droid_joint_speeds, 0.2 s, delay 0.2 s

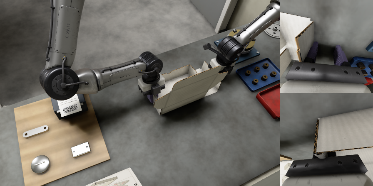R joints 41 34 -102 118 18 -81 98, 297 -102 23, 28 -1 -96, 1 100 -1, 9. L joints 52 48 -108 115 43 -63 82, 305 218 14, -1 -1 -100, 1 100 -1, 47. Torso joints 469. Base. Camera 715 -378 866, -46 24 -85, 43 90 2

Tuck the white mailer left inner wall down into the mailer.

[0.00, 0.00, 0.00, 0.00, 0.00, 0.00, 0.00, 1.00, 0.03, 0.15, 0.09, 0.15, 0.13, 0.20, -0.10, 0.47, 0.001, 0.000, 0.000, 0.00]
